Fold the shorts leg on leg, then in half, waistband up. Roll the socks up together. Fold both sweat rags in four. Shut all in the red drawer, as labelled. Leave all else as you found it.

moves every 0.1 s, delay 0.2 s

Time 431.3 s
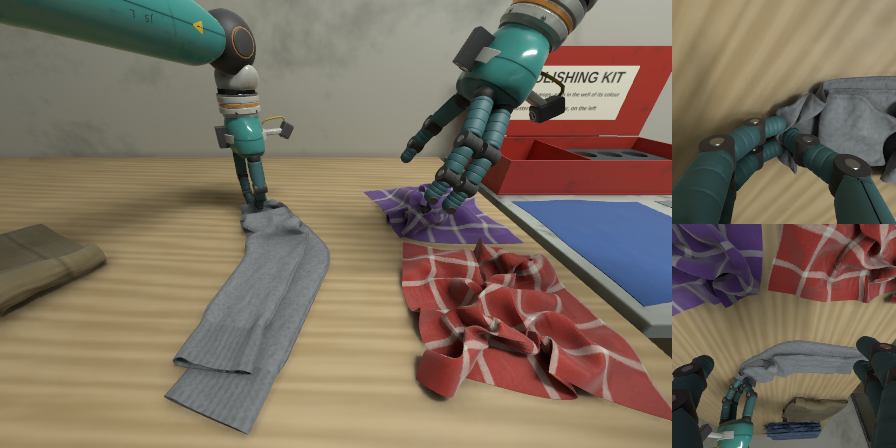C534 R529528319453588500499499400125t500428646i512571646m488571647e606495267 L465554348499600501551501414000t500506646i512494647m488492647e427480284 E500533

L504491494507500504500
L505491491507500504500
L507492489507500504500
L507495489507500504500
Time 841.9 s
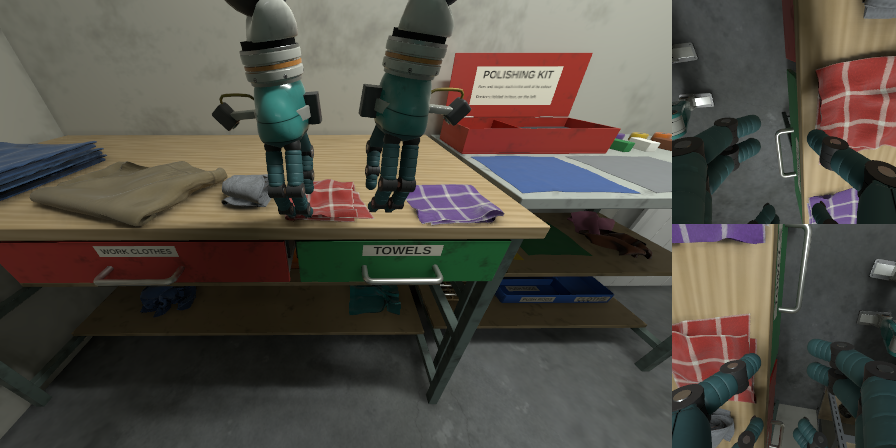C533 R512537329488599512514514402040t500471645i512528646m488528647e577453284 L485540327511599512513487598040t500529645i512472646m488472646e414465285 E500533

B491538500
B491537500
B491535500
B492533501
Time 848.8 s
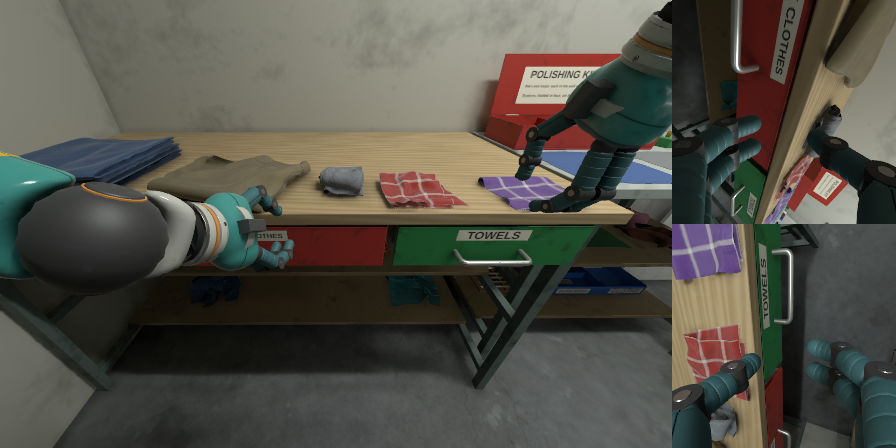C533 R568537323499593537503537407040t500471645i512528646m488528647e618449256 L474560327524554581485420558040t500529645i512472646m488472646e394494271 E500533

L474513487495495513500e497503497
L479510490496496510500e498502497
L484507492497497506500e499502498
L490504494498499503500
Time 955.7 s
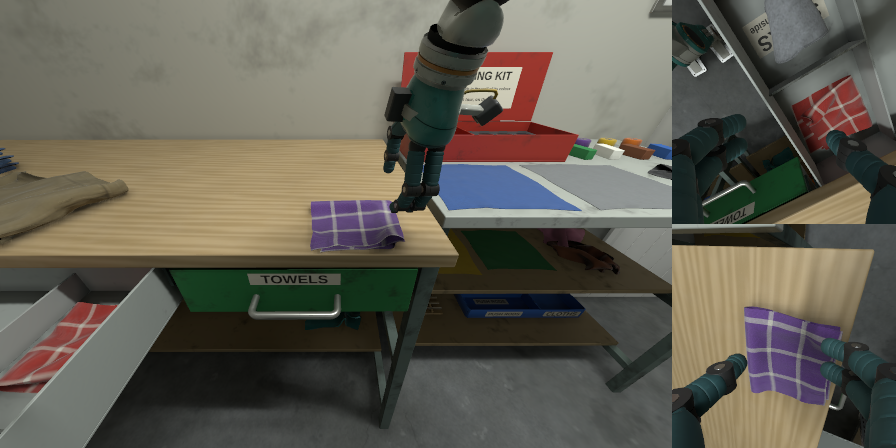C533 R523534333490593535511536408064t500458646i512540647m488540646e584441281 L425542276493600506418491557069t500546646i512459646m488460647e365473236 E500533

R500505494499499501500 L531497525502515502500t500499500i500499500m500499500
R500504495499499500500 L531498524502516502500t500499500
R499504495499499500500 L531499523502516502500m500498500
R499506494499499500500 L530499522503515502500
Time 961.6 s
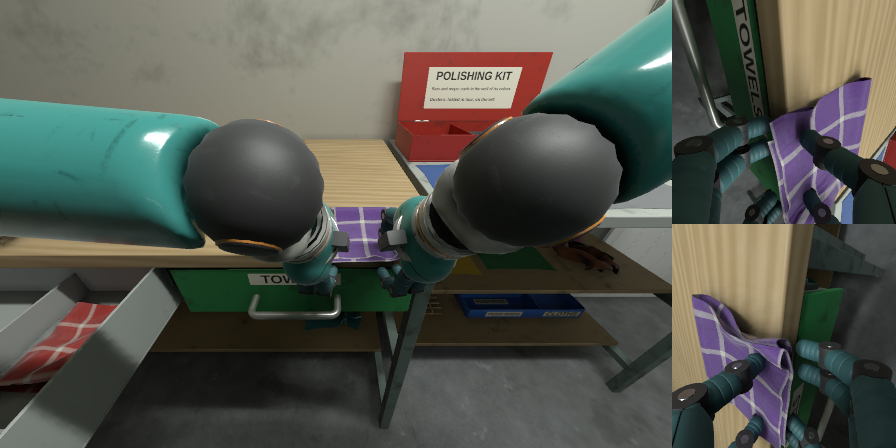C533 R520557318488577563514564424026t500476645i512518646m488519646e585466285 L496558317512577563513436576023t500522644i512482646m488482646e416503275 E500533

Rt500501501i500503501m500502501 Lt500499501i500499500m500498500
Ri500505501
Lt500498500
Rt500499501
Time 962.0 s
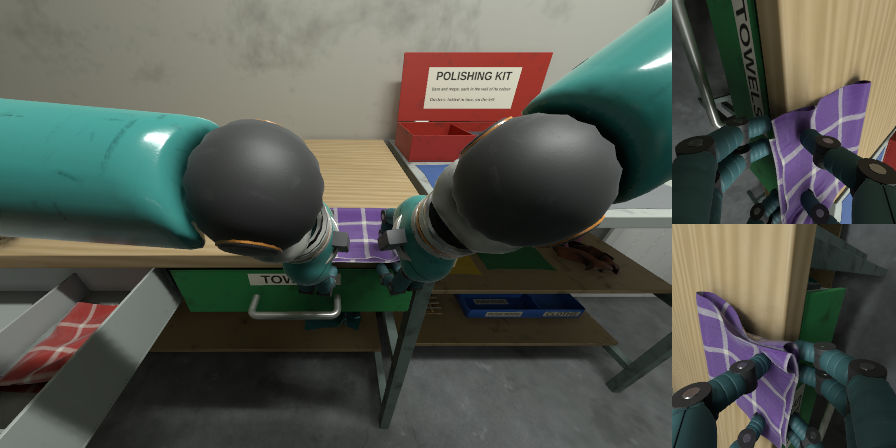C533 R520557318488577563514564425019t500480645i512515646m488517646e585466285 L496558317512577563513436576025t500523646i512481646m488481647e416503275 E500533

hold
R500501499t500506500i500495500m500494500 L500501500500500501500t500494500i500505500m500505500
R500501497i500495500 L500500498
R500500496t500502499 L500500497500500501500t500499499i500505500
R500500495t500501499i500495500m500494500 L500500496t500500499i500505500m500505500
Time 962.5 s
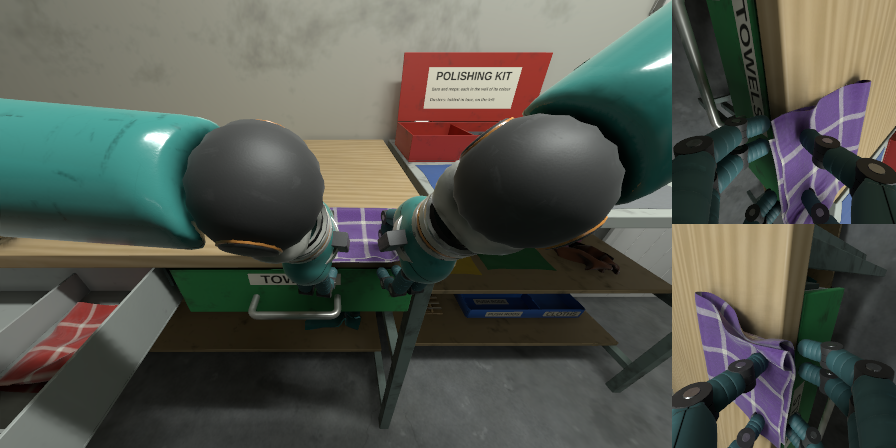C533 R520557318488577563514564425025t500478646i512519646m488520647e585466285 L496558317511577563513436575025t500522646i512480647m488480646e416503275 E500533

R500499496i500495500m500494500 L500499495i500505500m500505500
R499498496i500495500m500494499 L500497496i500505500m500505500
R499496496500501500500i500495500m500494500 L500496497i500505500m500505500
R499495496i500495500m500494500 L501495497i500505500m500505500
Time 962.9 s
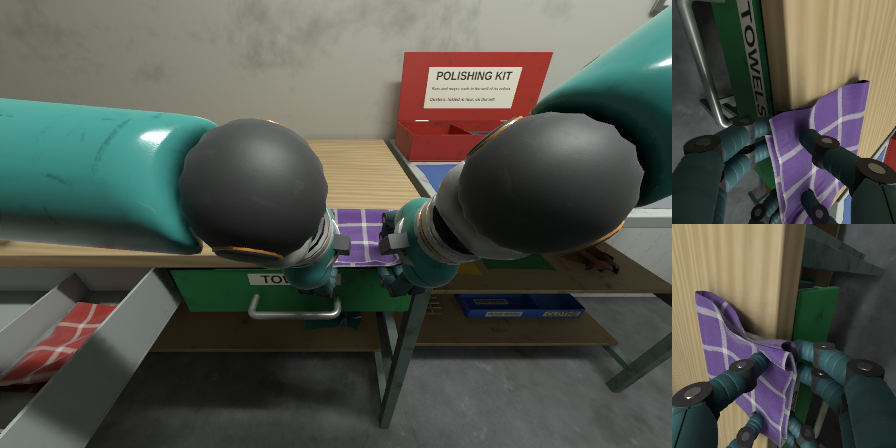C533 R520556316488577563514564424016t500478646i512512647m488511647e585466285 L496557315511577563513436575017t500522646i512487647m488487647e416503275 E500533

R500495497i500495500 L501495496i500505500m500505500
R500495497i500495500m500494500 L501494496i500505500m500505500
R500495497i500495500m500494500 L500495497i500505500m500505500
Ri500495500 Li500505500m500505500
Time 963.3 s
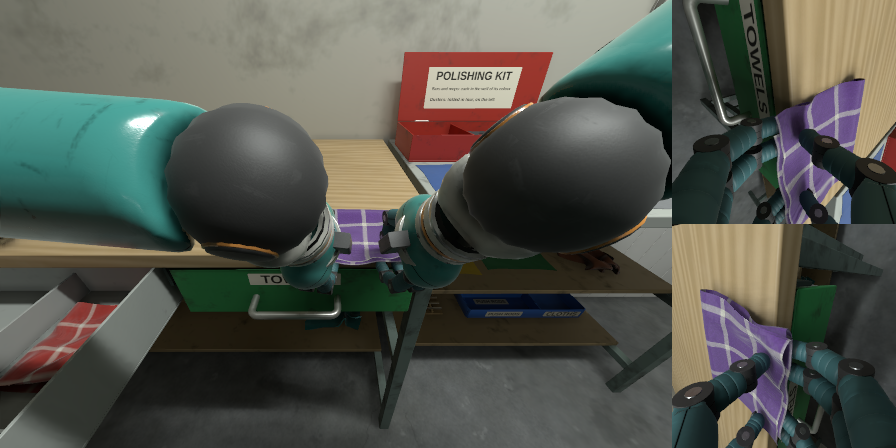C533 R520555315489577563513564424010t500479646i512508647m488506647e585465285 L497556314511577563513436575012t500522645i512492647m488492647e416503275 E500533

Rt500501499i500499499m500498499 Li500503500m500503500
Rt500510497i500494497m500494496 Lt500491497i500506497m500506497
Rt500518493i500489494m500488493 Lt500497500i500503500m500503500
Rt500521491i500486492m500485492 Lt500496500
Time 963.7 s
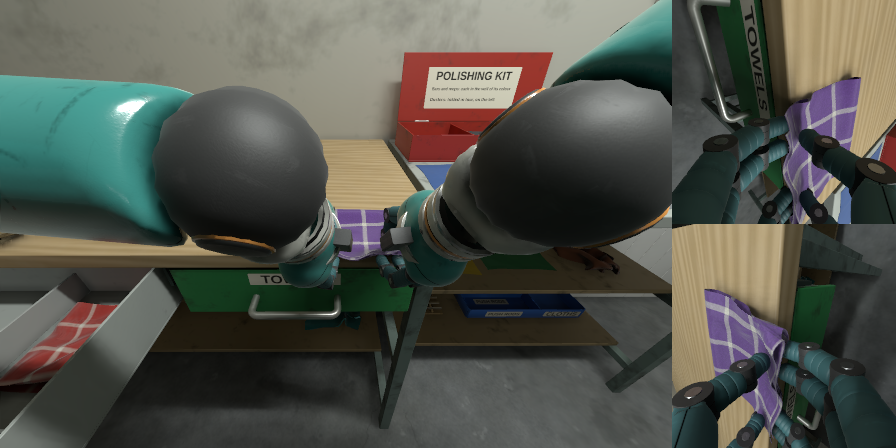C533 R520553314489577563513564424005t500479645i512503647m488501647e585464284 L496554313511577563513436575007t500522645i512497647m488497647e416502276 E500533

Lt500497501
Ri500487493
Lt500495500
Lt500494499
Lt500494499
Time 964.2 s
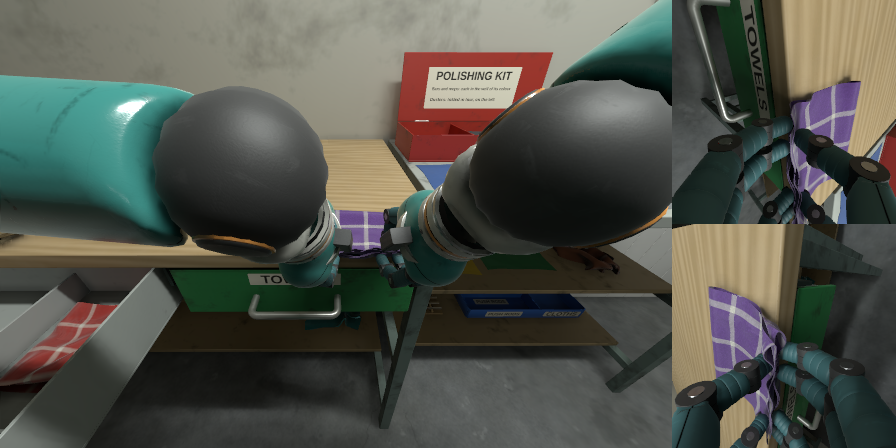C533 R520553314489577563513564424000t500483645i512500645m488500646e585464284 L497554313511577563513436575001t500516646i512499648m488499647e416502276 E500533

Lt500493497i500505497m500505497
Lt500486494i500511494m500511494
Lt500478489i500517490m500517490
Lt500477489i500518490m500518490
hold
Lm500517491
hold
R500497500 L500498500
R500492500499500500500 L500493500498500500500
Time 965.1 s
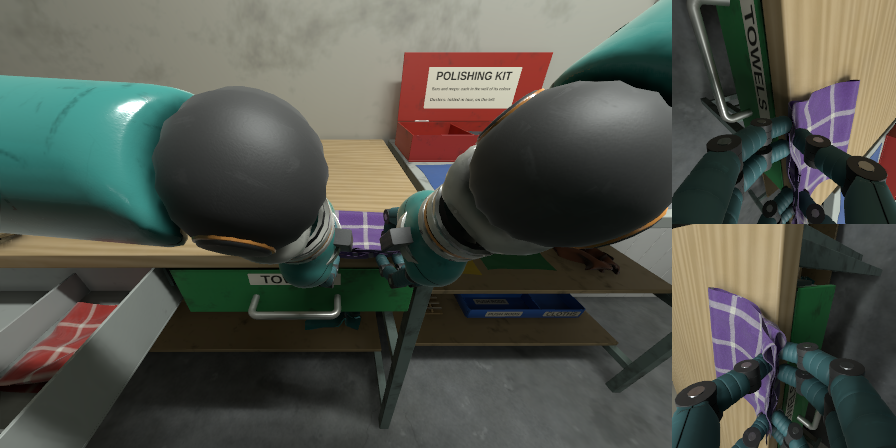C533 R520553314489577563513564424000t500483645i512500645m488500646e585464284 L497554313511577563513436575000t500515646i512499647m488499647e416502276 E500533

R500485501497499500500 L500486500497500500500
R500480501496499499500 L500480501496499500500
R500477503495500499500 L500477502495499500500
R500477504494500500500e501472496 L500476503494500500500
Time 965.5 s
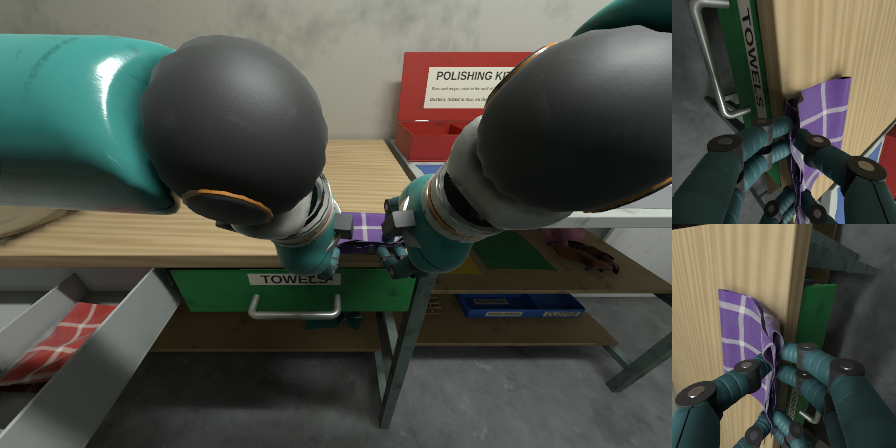C533 R519549314488579561514562423000t500483645i512500645m488500646e586460284 L497550313511578561513438577000t500515646i512500647m488500647e416501276 E500533

R500477507495500500500 L500476506494500500500
R500477509495500500500 L500477509494500500500
R500477511494500500500 L500478512495500500500
R501478513494500500500 L499478514495500500500
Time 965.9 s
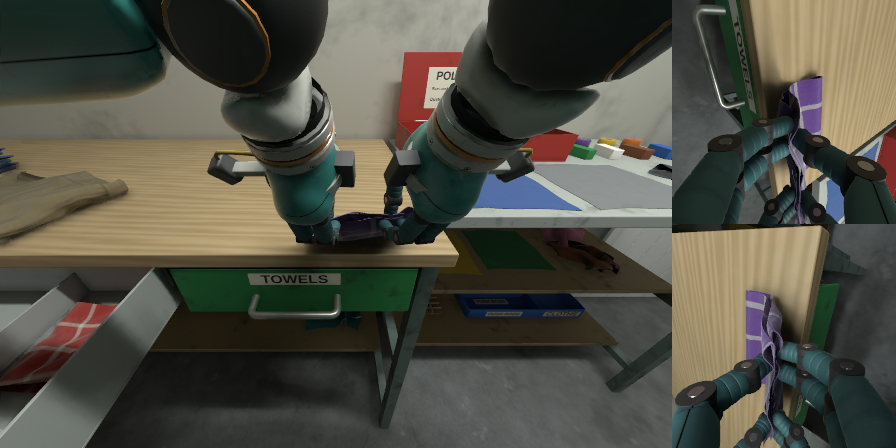C533 R519539316488583555514556418000t500483645i512500645m488500646e587449282 L497540314511583554513445582000t500513645i512501646m488500647e416494280 E500533

R500479515495500500500 L499479515495500500500
R500479516495501500500 L499479516495499500500
R499480518495501499500 L498479518495499500500
R498481519495500499500 L497481519495500500500
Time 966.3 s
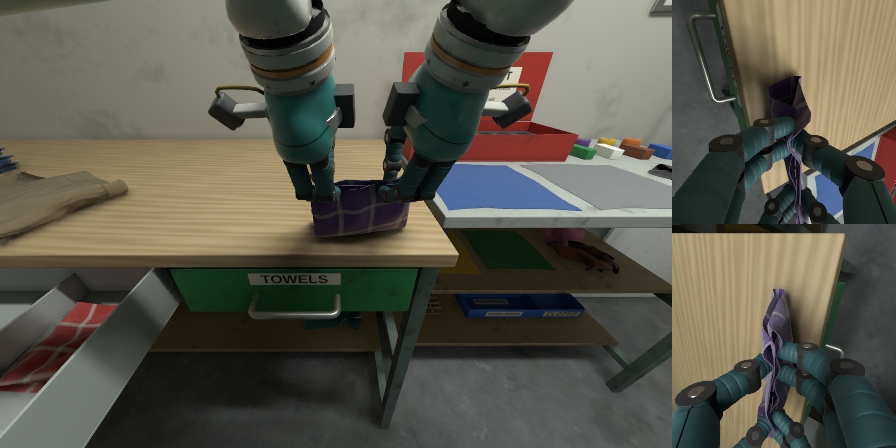C533 R519529321488587548514549414000t500483645i512500645m488500646e587440280 L497530320511587547513451586000t500513645i512501646m488500647e416487282 E500533

R497484517495500500500 L495484518495500500500
R496487514496500501500 L495488515496500500500
R492491512497500500500 L491492512497500500500
R485494510 L484493510
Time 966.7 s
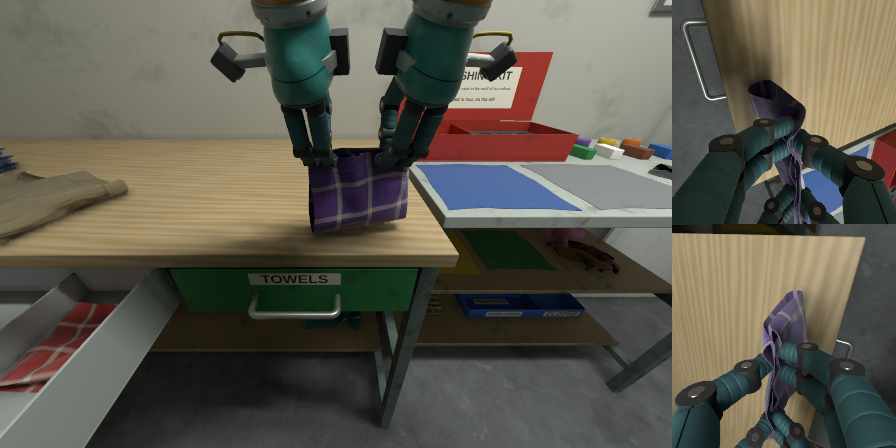C533 R518521329489591541514542410000t500483644i512501645m488500646e586435279 L496523327511591541513458590000t500513645i512501646m488500647e418480284 E500533

R478495508499500500500 L477495509499499500500
R474496506498500500500e476500507 L473497507498499500500
R473498505 L472497505498500500500
R474499503 L472498503
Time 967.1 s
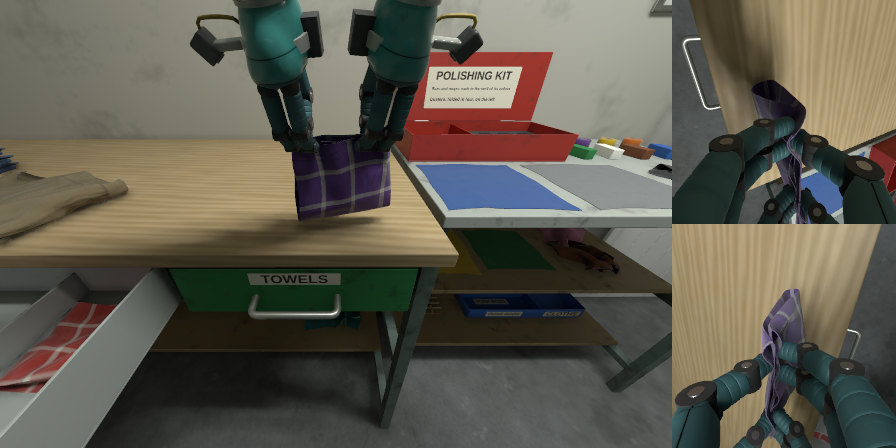C533 R510519333488592538514539409000t500483644i512501645m488500646e580435281 L488520332511592538513461591000t500513645i512501646m488500647e414478283 E500533

R475499501500500500500 L474499501
R476500501 L475500501
R477501501 L476500501
R477501500 L476501500
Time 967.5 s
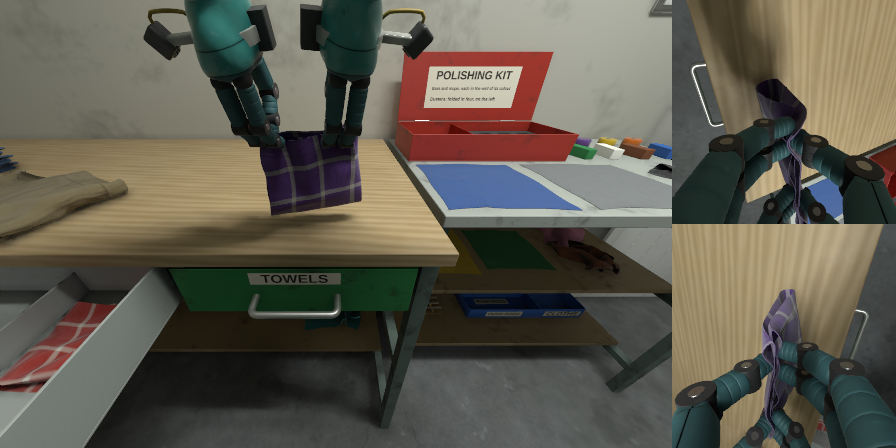C532 R497515332488592537515538409000t500483644i512501645m488500646e568433281 L475516331511592537513462592000t500513645i512501646m488500647e403474277 E500533

R477501500e478502501 L476500500
R477501500e477502500 L475500500
R476500500e478503500 L475500500
R476502499e478505501 L475502500
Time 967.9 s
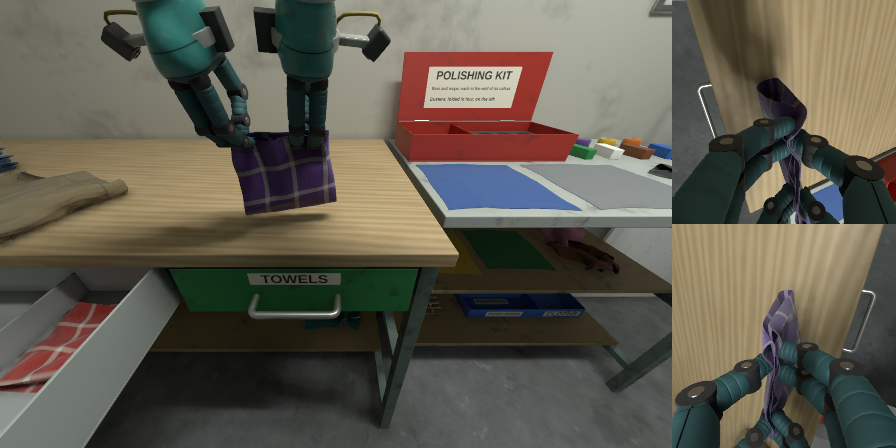C533 R489518334489592537514538409000t500483644i512501645m488500646e560438285 L466519333511592537513462592000t500513645i512501646m488500647e397476275 E500533

R477502500 L475502501
R476500500 L475500501
R479500500 L478500500
R484501500 L483500499
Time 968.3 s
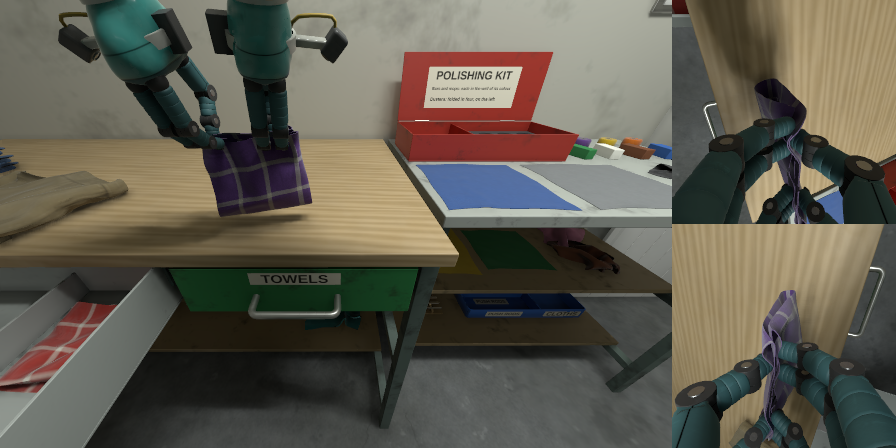C533 R477518334488592537514538409000t500483644i512501645m488500646e548440285 L454520333511592537513462592000t500513645i512501646m488500647e388475268 E500533

R491501500 L489500500
R496501500
hold
hold
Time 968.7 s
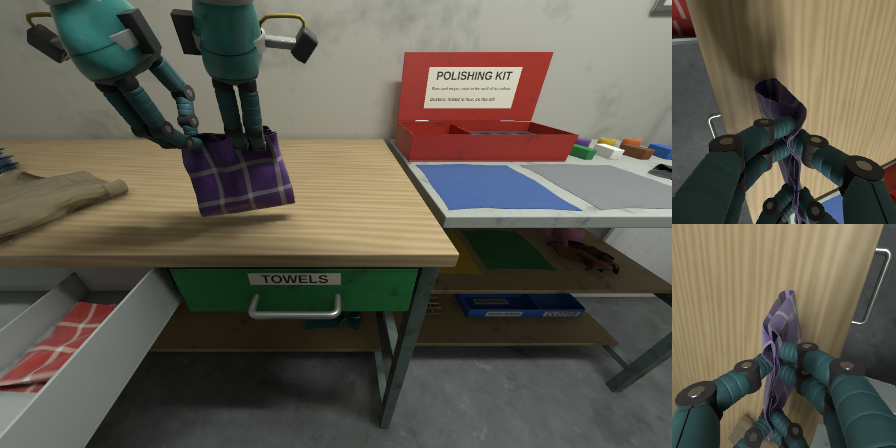C533 R472519334489592537514538409000t500483644i512501645m488500646e544442285 L449520333511592537513462592000t500513645i512501646m488500647e385475266 E500533

hold
R501500500
B496501500
B484505500
B469510500
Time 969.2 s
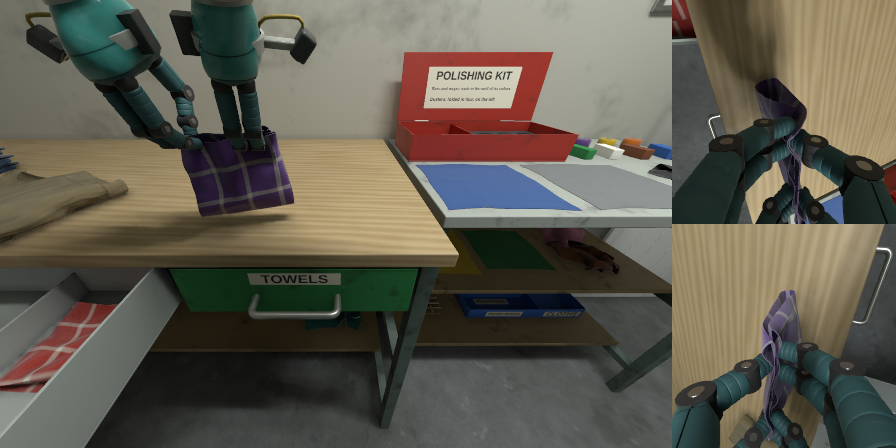C533 R472519334489592537514538409000t500483644i512501645m488500646e543442284 L449520333511592537513462592000t500513645i512501646m488500647e384475265 E500533

B457514500
B452516501
B456515501
B467511500
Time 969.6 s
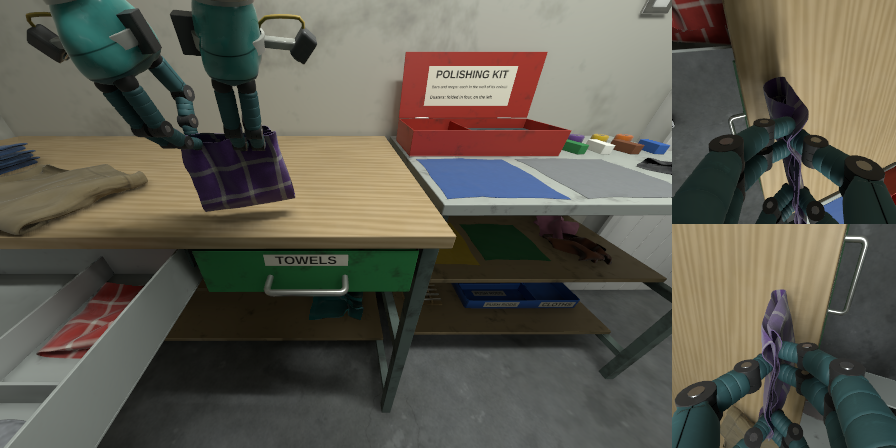C533 R471522330488592537515538409000t500483644i512501645m488500646e544445284 L449523329511592537512462592000t500513645i512501646m488500647e385478264 E500533

B482506500
B496503500
B502505500
B501510500
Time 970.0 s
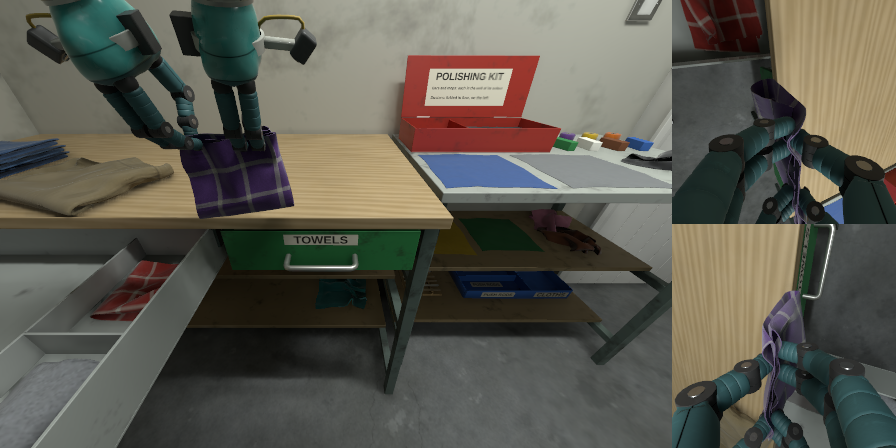C533 R473522335489592537514538409000t500483644i512501645m488500646e545446286 L450523333511592537513462591000t500513645i512501646m488500647e386478267 E500533

B499516500
B497522500
B496527500
B496530500
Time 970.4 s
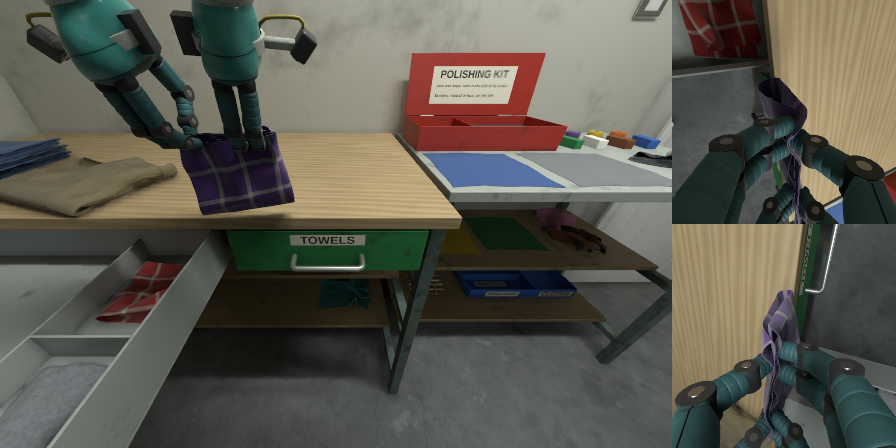C533 R470523333488592537514538409000t500483644i512501645m488500646e543446284 L447524332511592537513462592000t500513645i512501646m488500647e384479265 E500533

B497532500
B497535500
B496536500
B496536500
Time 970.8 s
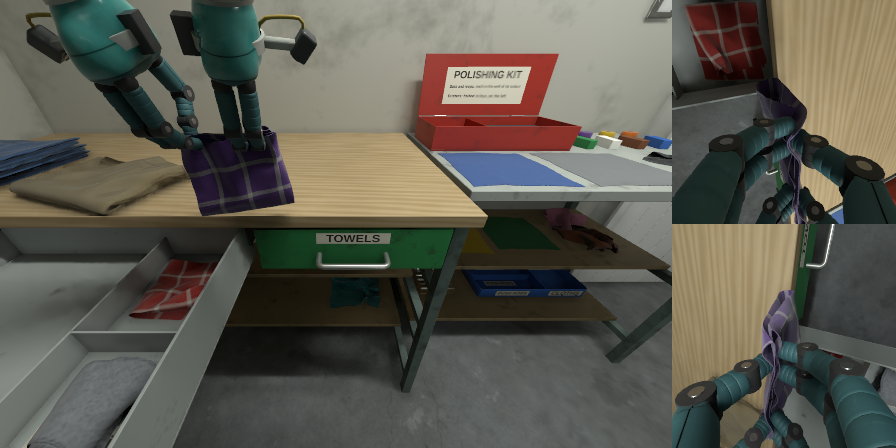C533 R474520338489592537514538409000t500483644i512501645m488500646e547444288 L452521337511592537513462592000t500513645i512501646m488500647e389476270 E500533

B497535501
B497533501
B497531500
B497528500
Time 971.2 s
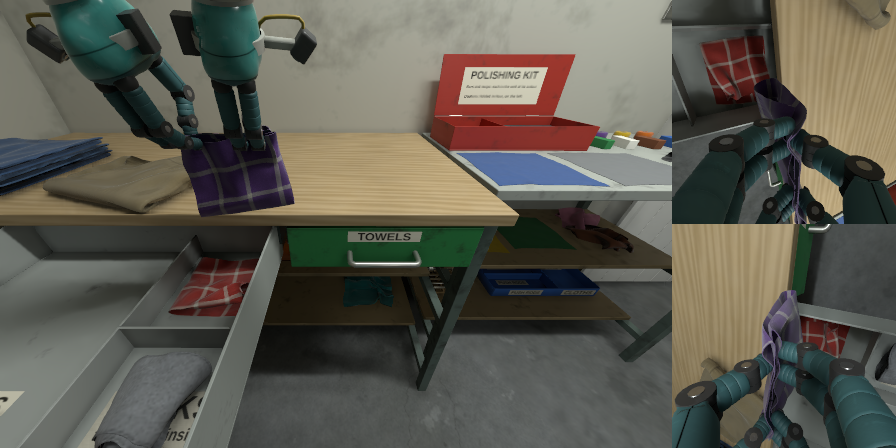C533 R470519332489592537514538409000t500483644i512501645m488500646e544443283 L448520331511592537513462592000t500513645i512501646m488500647e385475264 E500533

B497524500
B498519500
B499514500
B499509500
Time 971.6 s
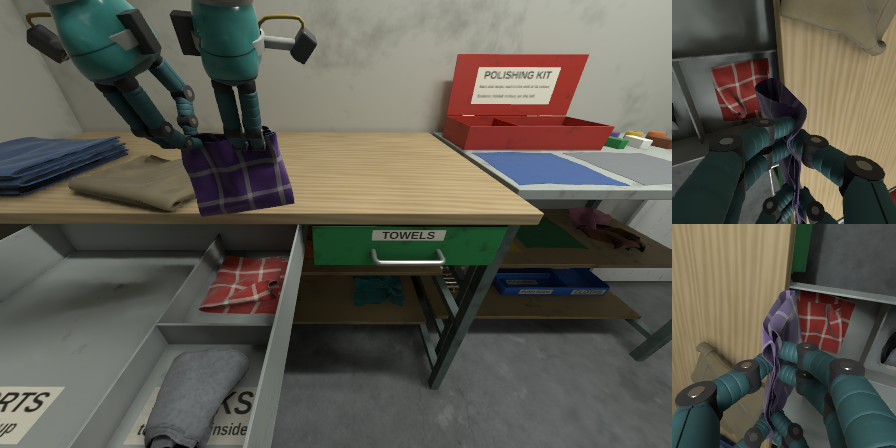C532 R471521334489592537514538409000t500483644i512501645m488500646e544444284 L449522332511592537513462592000t500513645i512501646m488500647e385477265 E500533

hold
hold
hold
hold
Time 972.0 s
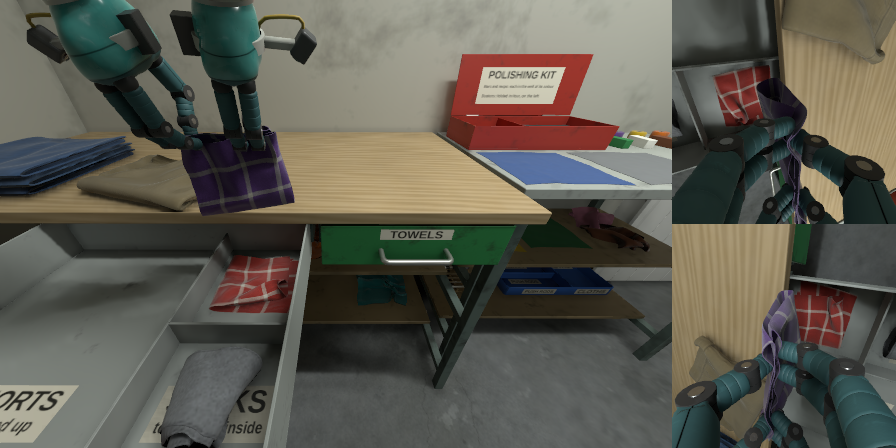C533 R472519334489592537515538409000t500483644i512501645m488500646e544443284 L450520333511592537513462592000t500513645i512501646m488500647e385475265 E500533

hold
hold
hold
hold
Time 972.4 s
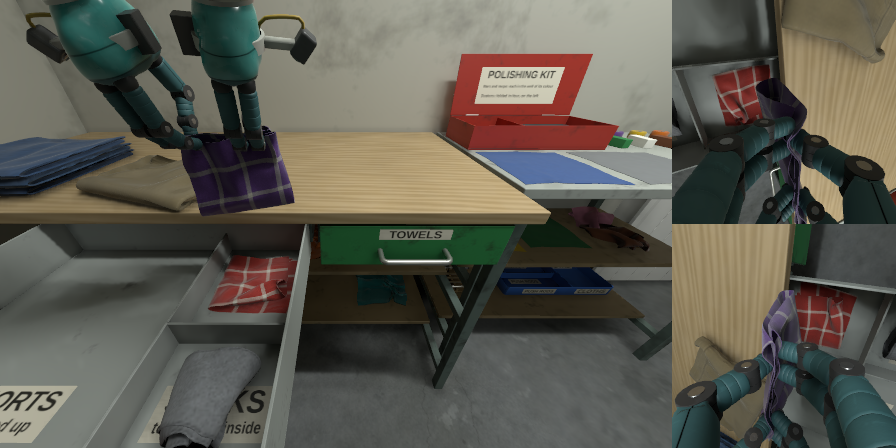C533 R472519334489592537515538409000t500483644i512501645m488500646e544443285 L450520333511592537513462592000t500513645i512501646m488500647e385475265 E500533

R500500500 L500500500
hold
R500502500 L500502500
R500506500 L500506500
R499512500 L499512500
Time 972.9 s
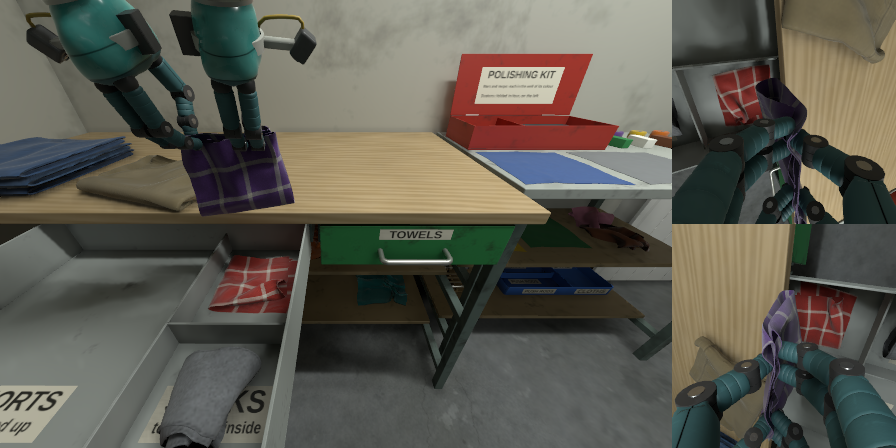C533 R472519334489592537514538409000t500483644i512501645m488500646e544443285 L450520333511592537513462592000t500513645i512501646m488500647e385475265 E500533

R499517501 L498517501501500500500
R499520501501500500500 L498519502
R499520501 L499520502
R499519502 L499519502
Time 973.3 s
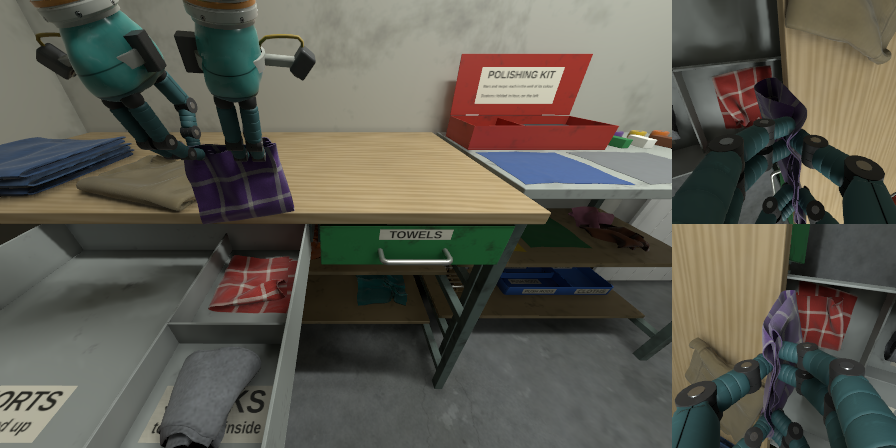C533 R472524334488592537515538409000t500483644i512501645m488500646e543446285 L449525333511592537513462591000t500513645i512501646m488500647e385478265 E500533

R499519503 L498520502501500500500
R499518504501500500500 L498519504502500500500
R499518505503500500500e494508500 L499518505502500500500
R499518506504500500500e494508499 L499518507503500500500
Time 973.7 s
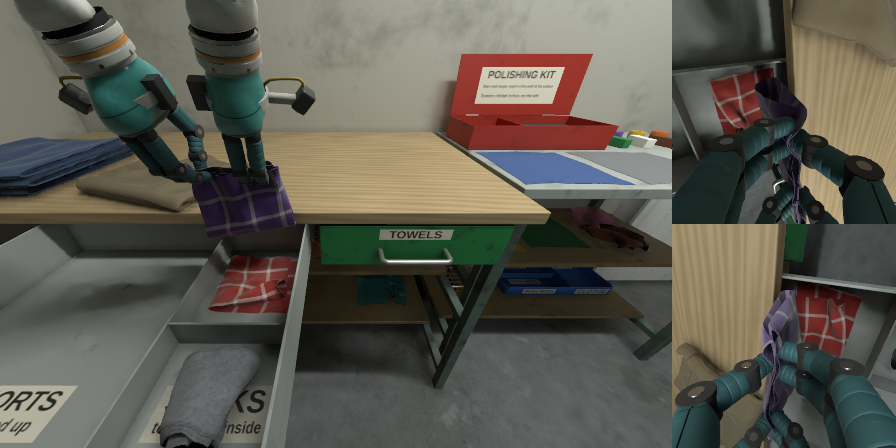C533 R471533335489592537514539409000t500483644i512501645m488500646e541451286 L449534334511592538513461591000t500513645i512501646m488500647e385482264 E500533

R499517508503500500500e494511499 L498517508504500500500
R500517509503500500500 L499517509503500500500
R500518508503500500500 L499519508503499500500
R500519508503500500500 L499519507503499500500
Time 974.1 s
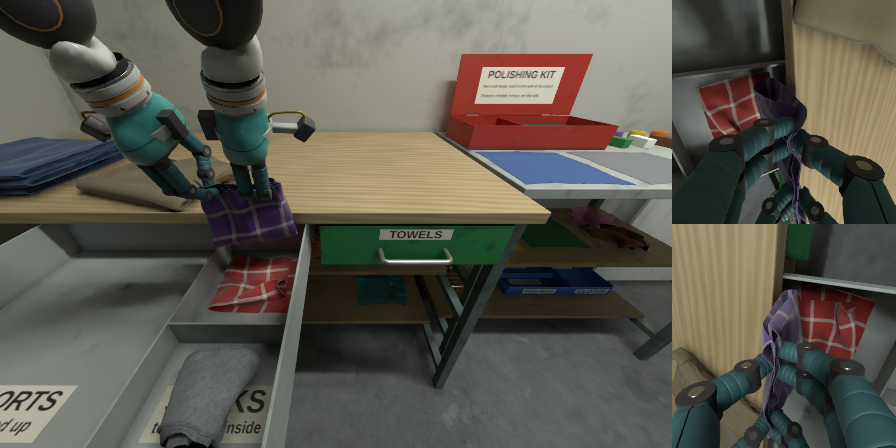C533 R470541339489590542514543411000t500483644i512501645m488500646e538458286 L448542337511590542513456589000t500512645i512501646m488500646e386487263 E500533

R500519507503500501500 L499519507503500500500
R500519505 L500518506
R500519503502500500500 L500519504502500501500
R500518500 L499518500
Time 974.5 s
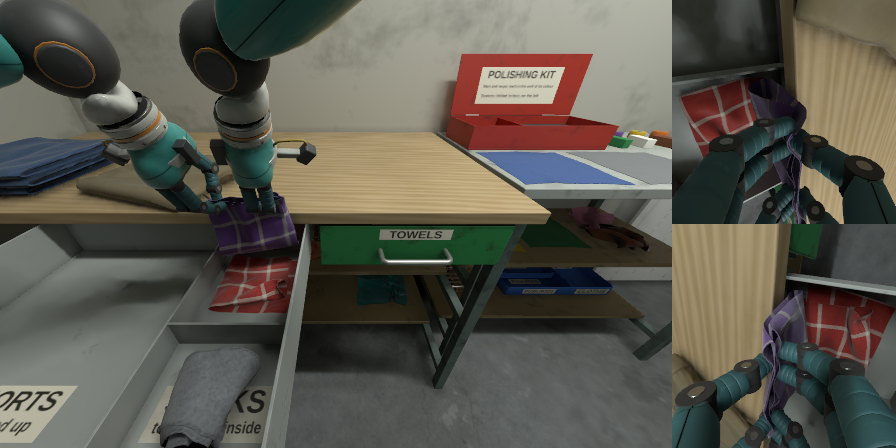C533 R470549342488588545514547413000t500483644i512501645m488500646e536463285 L448550340511588545512453588000t500512645i512501646m488500646e387491263 E500533

R501516495 L500517494
R500515489499500500500 L500515489499500500500
R500515486497500500500 L500515487497500500500
R501514486496500500500e498503499 L499514487497500499500
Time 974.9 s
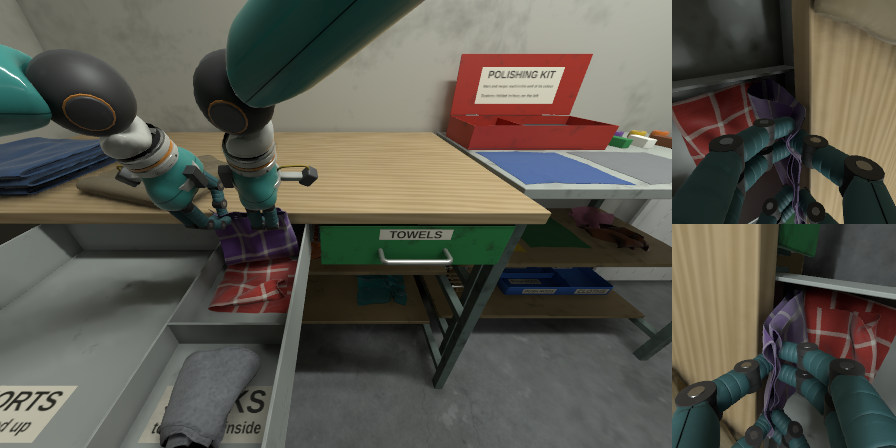C533 R470556342488588547514548414000t500483644i512501645m488500646e535468285 L448557340510588547513452587000t500512645i512501646m488500646e388495262 E500533

R501513486496501500500e498503499 L500514486496500499500
R500511487496501500500 L499511487496500500500
R501509489497500500500 L500508489497500501500
R501505493498500500500 L500505493498499500500
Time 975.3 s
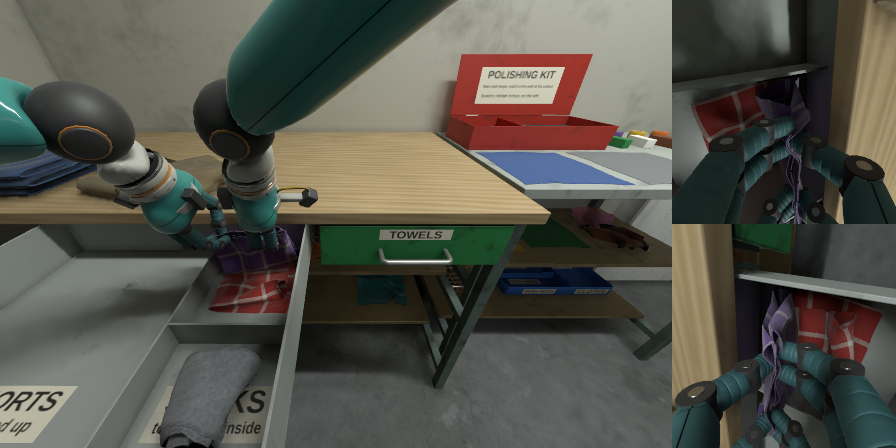C533 R470563336488590543514544411000t500483644i512501645m488500646e534470284 L448564334511590543513456589000t500512645i512501646m488500646e387497260 E500533

hold
hold
hold
hold
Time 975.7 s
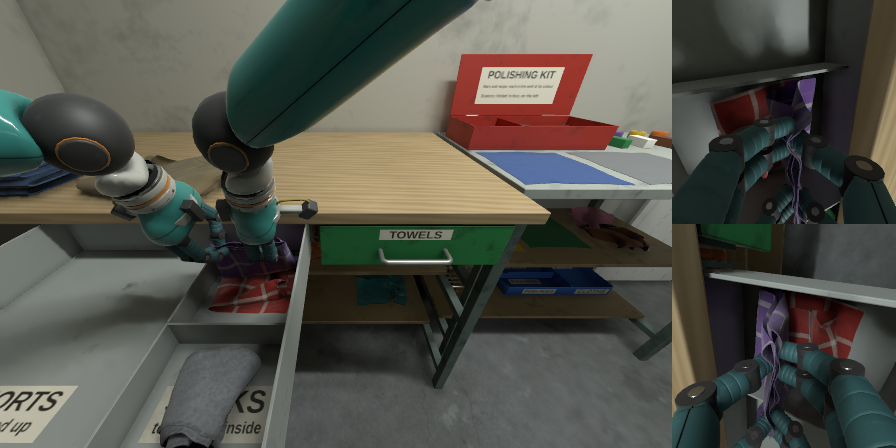C533 R471565332488591540514541410000t500483644i512501645m488500646e535472285 L449566331511591540512459590000t500512645i512501646m488500646e387498259 E500533

hold
R500503497499500500500 L499503497498500501500
R500506494497500500500 L499507494497500501500
R500510490495500500500 L499511491496500500500
R500513488495500500500 L499513488494500500500
R501515487494500499500 L499515487493500500500
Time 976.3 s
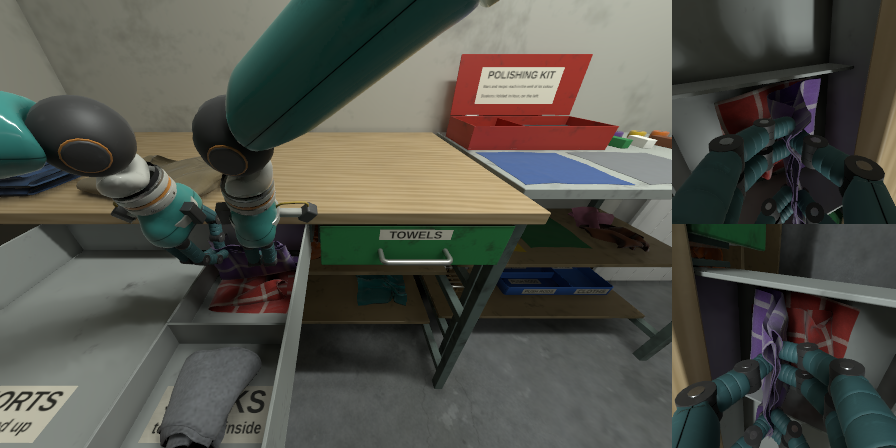C533 R470567330488592537514538409000t500483644i512501645m488500646e535473284 L448568329510592537513462591000t500512645i512501646m488500646e387499259 E500533

R501516488493500499500 L499516487493500500500
R501517488493500500500 L499517488493500500500
R501516489493500500500 L499517489493500500500
R501513492494500500500 L499514492494500500500
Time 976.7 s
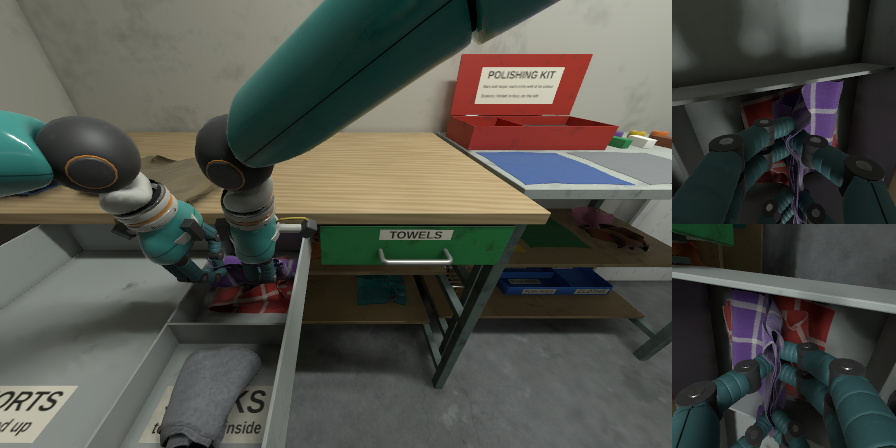C533 R470573325489595529514531406000t500483644i512501645m488500646e535477284 L448574324511595529513470594000t500512645i512501646m488500646e388500259 E500533

R501510495495500500500 L499510494495500500500
R501506497 L499505497
L499502499
hold
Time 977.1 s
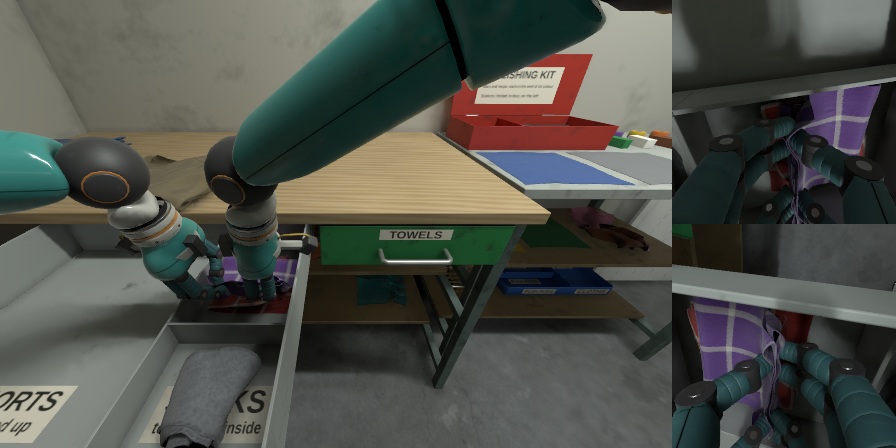C533 R471579322489597521514522404000t500483644i512501645m488500646e535483283 L448580320511597521513478597000t500512645i512501646m488500646e389502259 E500533

hold
R501502499498500500500t500517493i500490495m500488493 L500503499498499500500t500483491i500512493m500513492
R500503499496500500500t500509497i500501499m500500497 L501505498495499500500t500492496i500499498m500500497
R500503498494500499500t500500501i500514501m500514500 L500504497494499500500t500503499i500485500m500486499
